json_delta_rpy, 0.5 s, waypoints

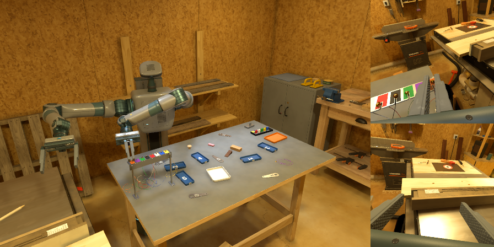R 759 -550 281, 91 0 -41, 0 -100 0, 128. L 675 -231 217, 91 0 -41, 0 -100 0, 11. Base. Camera 1887 -273 909, -89 25 -39, 28 96 -3

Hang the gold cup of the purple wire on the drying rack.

{"right": {"position": {"x": 0.1, "y": 0.0, "z": 0.0}}, "left": {"position": {"x": -22.9, "y": 0.6, "z": 8.8}, "grip": 0.12}}
